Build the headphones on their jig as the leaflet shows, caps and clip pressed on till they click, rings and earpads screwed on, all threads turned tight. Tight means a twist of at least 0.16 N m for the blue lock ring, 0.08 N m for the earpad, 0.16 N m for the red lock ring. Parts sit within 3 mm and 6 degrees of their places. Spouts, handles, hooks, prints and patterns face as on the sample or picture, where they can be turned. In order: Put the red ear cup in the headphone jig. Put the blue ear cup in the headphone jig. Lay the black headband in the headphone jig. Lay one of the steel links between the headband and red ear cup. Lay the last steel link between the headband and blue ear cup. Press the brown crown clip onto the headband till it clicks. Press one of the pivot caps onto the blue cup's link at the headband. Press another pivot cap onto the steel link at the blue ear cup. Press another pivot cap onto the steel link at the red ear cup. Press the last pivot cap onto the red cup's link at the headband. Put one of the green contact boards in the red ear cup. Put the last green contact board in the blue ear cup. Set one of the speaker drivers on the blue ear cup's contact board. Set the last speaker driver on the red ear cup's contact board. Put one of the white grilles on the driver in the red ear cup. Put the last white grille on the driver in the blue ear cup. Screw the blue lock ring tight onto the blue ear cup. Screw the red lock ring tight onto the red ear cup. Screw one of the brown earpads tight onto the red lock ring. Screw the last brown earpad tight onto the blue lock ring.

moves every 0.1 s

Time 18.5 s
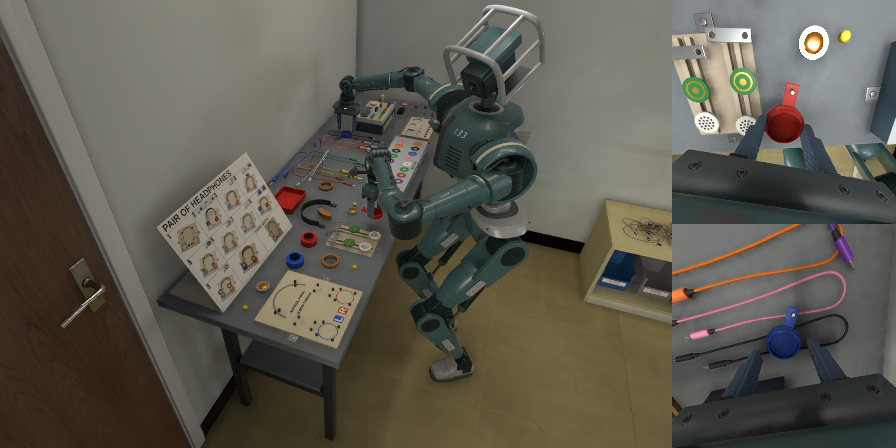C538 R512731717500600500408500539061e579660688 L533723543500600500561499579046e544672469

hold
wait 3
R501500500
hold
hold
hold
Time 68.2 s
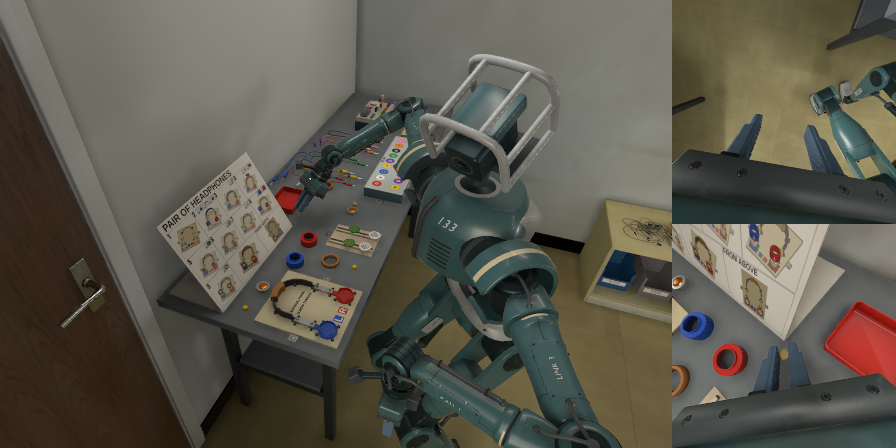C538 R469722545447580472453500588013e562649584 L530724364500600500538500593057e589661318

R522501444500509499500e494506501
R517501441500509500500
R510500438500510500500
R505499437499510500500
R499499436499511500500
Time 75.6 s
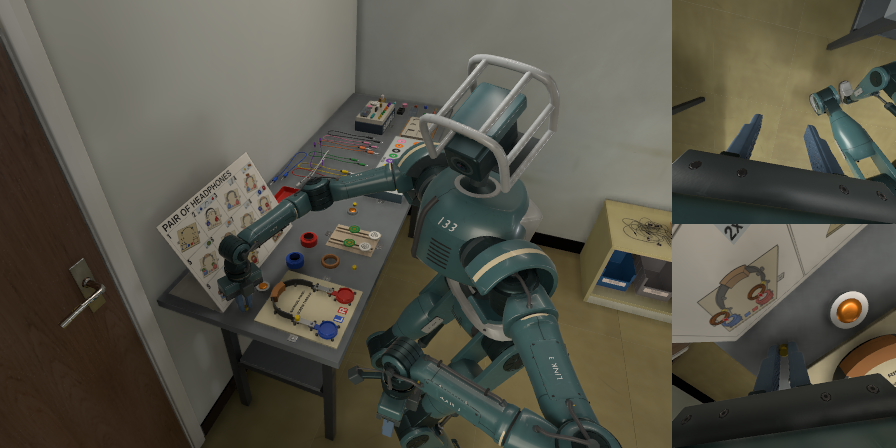C538 R435736452500600500576500565013e486677507 L530724364500600500538500593057e589662318

R520470493500496500500
R535472488501494500500
R547481484501493500500
R554489481500493499500
R558497480500493499500
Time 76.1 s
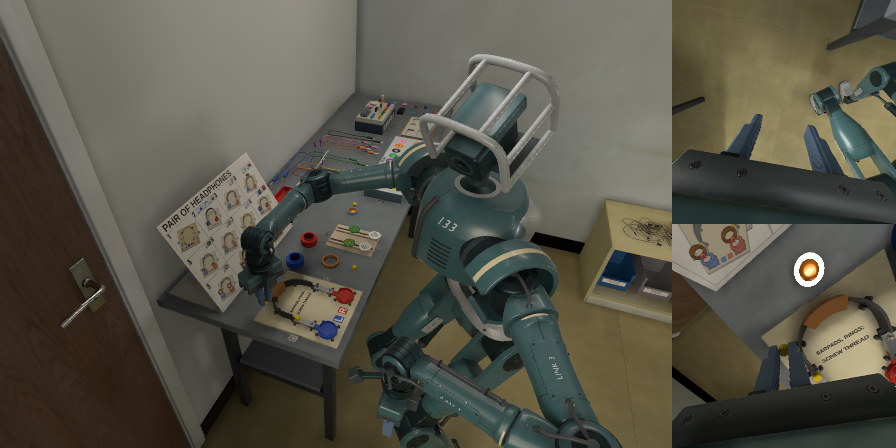C538 R454724445499600500569500572013e485674513 L530724364500600500538500593057e589662318

R557500480500493499500
R553503481500494499500
R547504483500495499500
R536508488501496499500
R526510491501496499500
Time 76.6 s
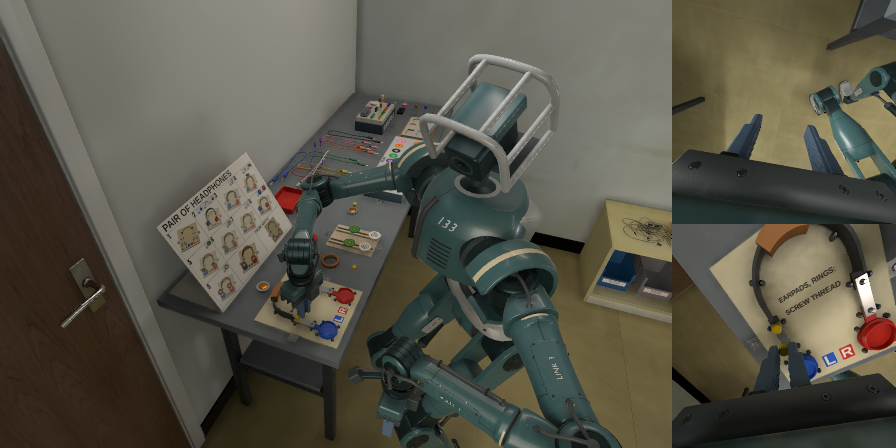C538 R480726436500600501562500579013e486678510 L530724364500600500538500593057e589662318

R513507495
hold
hold
R500500500
hold
R500503500
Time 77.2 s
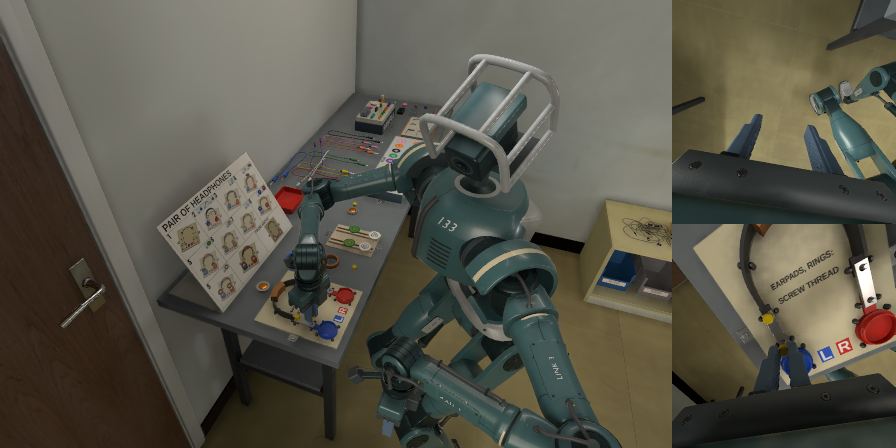C538 R483727435500600501560499580013e487679509 L530724364500600500538500593057e589662318

R500506499
R500509499
R501509499
R500509500
R500509500499500501500
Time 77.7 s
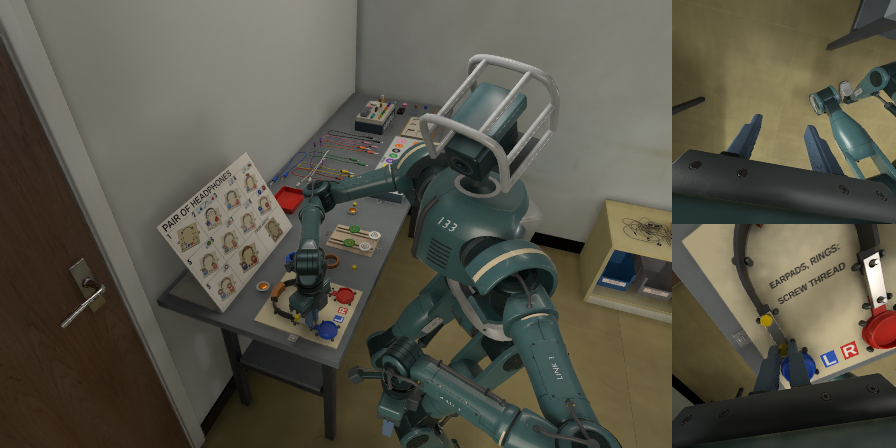C538 R483732435500600501560499580013e487681509 L530724364500600500538500593057e589662318

R499509500
R500510500
R500513500
R500516500
R500516500
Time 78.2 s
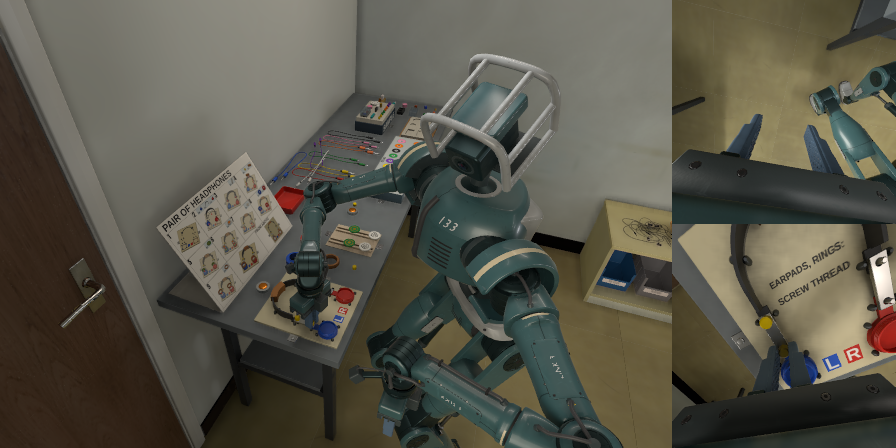C538 R483734435499600500560500580013e487682509 L530724364500600500538500593057e589661318

hold
hold
R500506500
R500502500500500499511
R500501500
hold
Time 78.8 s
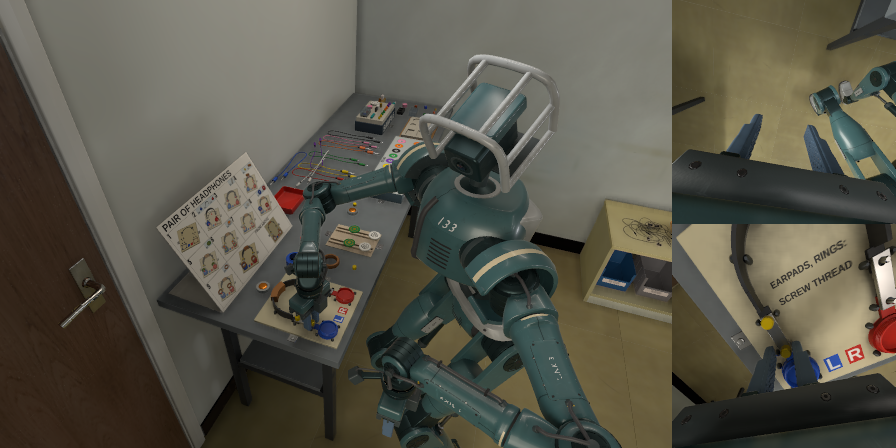C538 R483734435500600500560500580024e487683509 L530724364500600500538500593057e589662318

R501500501
R501498501
R501487502
R502476508500502500504
R506477528500506500500
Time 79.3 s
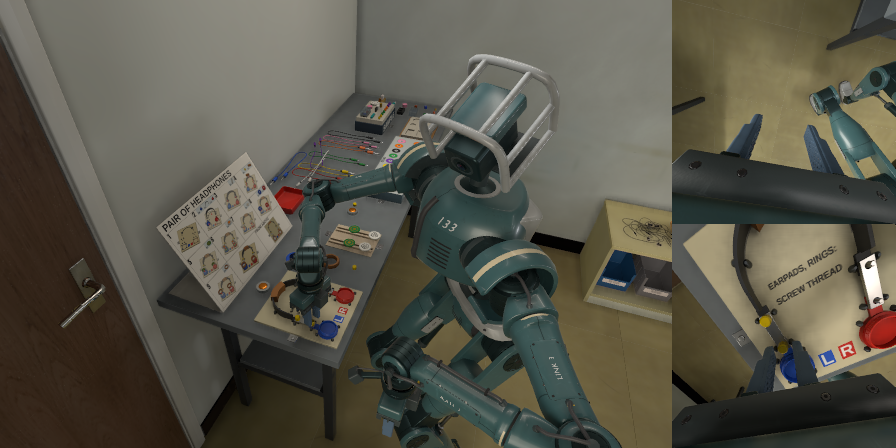C538 R484729436500600500561500579024e487681510 L530724364500600500538500593057e589662318

R511485550500510500500
R515493563500513500500
R516498566500514500500
R517500567501514500500
R517501568501514499500
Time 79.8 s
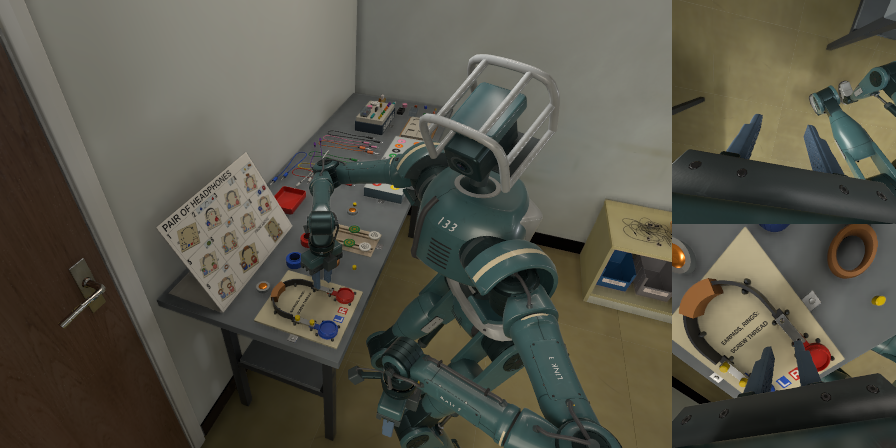C538 R491725466499600500577501564028e494679540 L530724364500600500538500593057e589662318

R517501568500514499500
R517501568500514500500e550479565
R517501568501514500500
R517501568501514499500
R516501568500514499500
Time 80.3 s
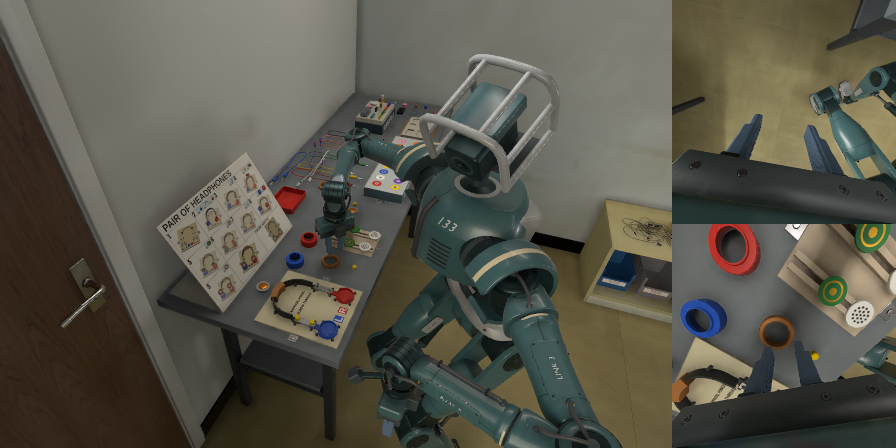C538 R499725501500600500590500543028e522668573 L530724364500600500538500593057e589661318

R516500567500514500500
R516500567501514500500
R517500568501514500500e576458511
R516500568500514500500
R516500568500514500500
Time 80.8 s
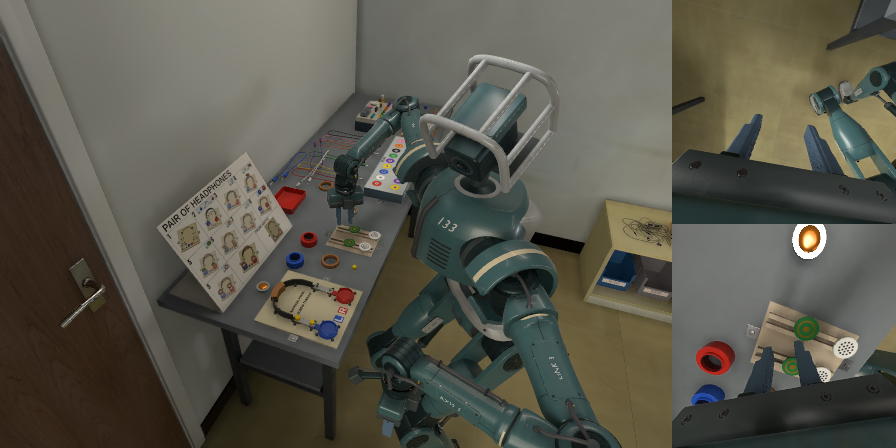C538 R508725536500600499598500519028e561646584 L530724364500600500538500593057e589662318

R516500568501514500500
R516502567501514500500
R515505562500513500500e530489490
R514510555500512499500e520496494
R510516540500510500500e507500498
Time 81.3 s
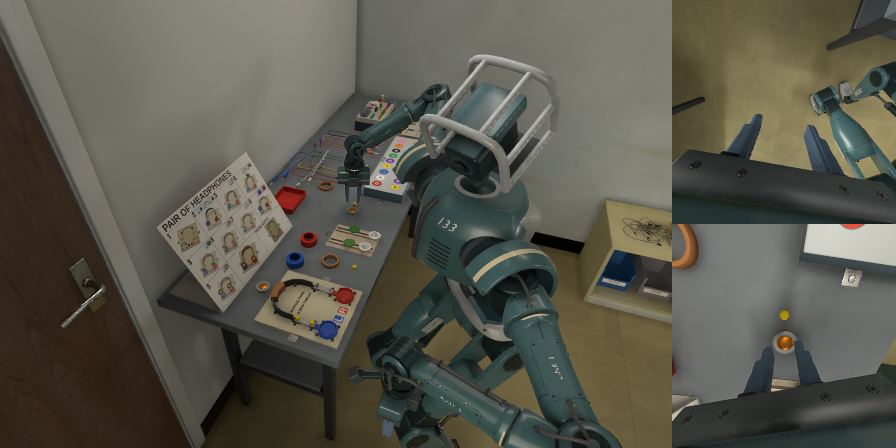C538 R516727569500600499600500495028e581637579 L530724364500600500538500593057e589662318

R506520525501507500500e498502501
R502514511501504500500e496503502
hold
R500500500
hold
hold
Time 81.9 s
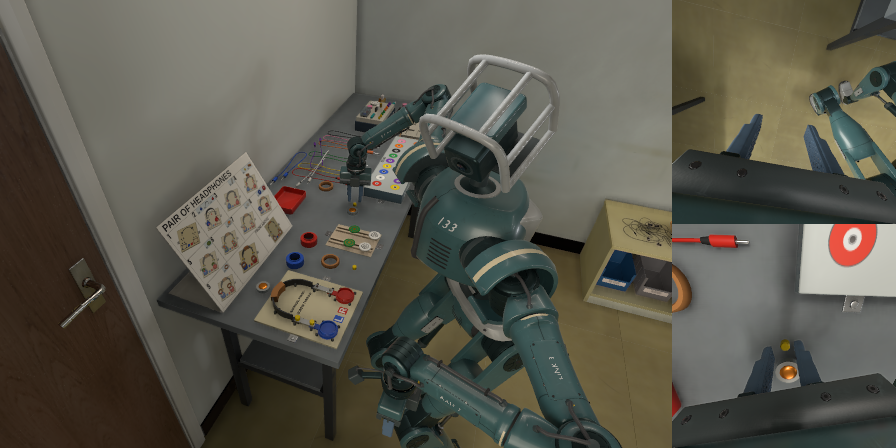C538 R517732576500600500599500488028e581637579 L530724364500600500538500593057e589662318

R501502499
R501505498
R501510499
R500512500500500500472
R500509500
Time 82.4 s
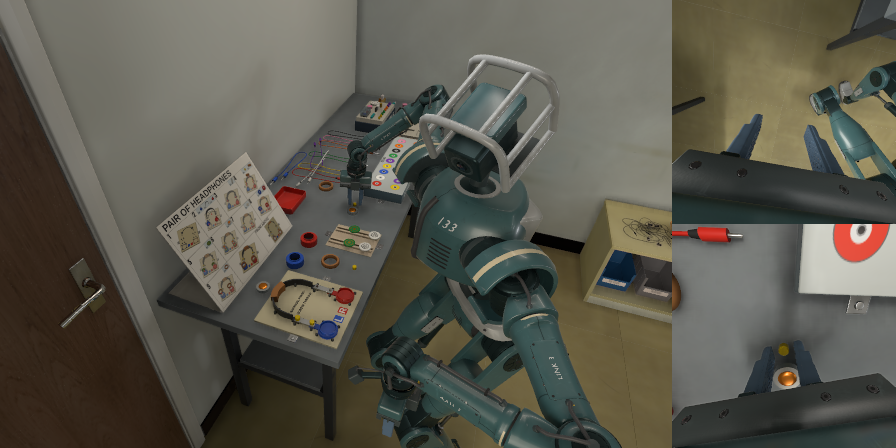C538 R518736576500600500599500488023e579638580 L530724364500600500538500593057e589662318

hold
hold
hold
hold
R500498499
R499490494500497500500
